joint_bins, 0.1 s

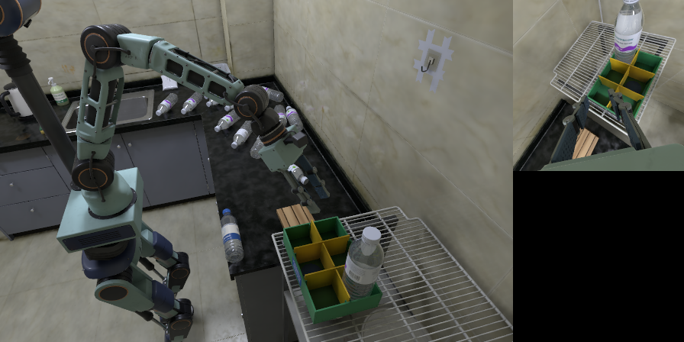R joints -4 22 -35 95 1 31 23, 594 -305 403, 43 -42 -80, -74 -68 -4, 45. Torso joints 435. Base. Camera 352 -781 941, 15 75 -65, 97 -25 -6

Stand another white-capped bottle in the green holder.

129 128 128 128 128 128 127 83 128 132 130 138
